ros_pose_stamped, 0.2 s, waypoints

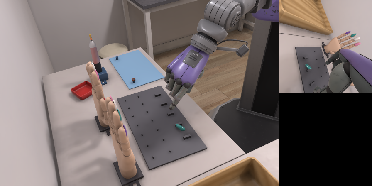R 660 -176 892, 0 -30 -95, 99 -10 3, 43, tips 15 5 121, 15 90 121, 6 37 87, -8 31 78, -18 33 70. Base. Camera 1126 35 1312, -64 -47 -61, -52 85 -11
pose: {position: {x: 0.6602, y: -0.1758, z: 0.8925}, orientation: {x: 0.733, y: 0.663, z: -0.102, w: 0.113}}
gripper: {position: 0.0428}
thumb: {thumb_x: 0.0152, thumb_y: 0.0054, thumb_z: 0.1207}
index: {index_x: 0.0151, index_y: 0.0899, index_z: 0.1211}
middle: {middle_x: 0.0061, middle_y: 0.0366, middle_z: 0.0868}
ring: {ring_x: -0.0085, ring_y: 0.0315, ring_z: 0.0784}
little: {little_x: -0.0183, little_y: 0.0326, little_z: 0.0702}
base: {forward: 0.0000, left: 0.0000, turn_left: 0.000}

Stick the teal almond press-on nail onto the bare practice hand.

pose: {position: {x: 0.6552, y: -0.1637, z: 0.8773}, orientation: {x: 0.737, y: 0.670, z: -0.082, w: 0.026}}
gripper: {position: 0.0430}
thumb: {thumb_x: 0.0161, thumb_y: 0.0054, thumb_z: 0.1199}
index: {index_x: 0.0154, index_y: 0.0896, index_z: 0.1205}
middle: {middle_x: 0.0060, middle_y: 0.0362, middle_z: 0.0865}
ring: {ring_x: -0.0084, ring_y: 0.0315, ring_z: 0.0778}
little: {little_x: -0.0180, little_y: 0.0326, little_z: 0.0703}
base: {forward: 0.0001, left: -0.0001, turn_left: 0.000}
